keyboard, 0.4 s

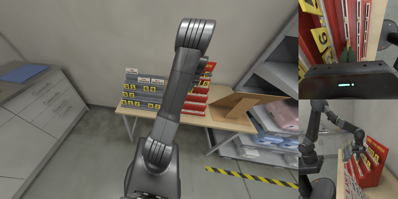R 328 520 607, 0 100 0, -17 0 -99, 4. Base. Camera 702, 0 73 69, 100 0 0

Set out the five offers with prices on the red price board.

> f8 z14
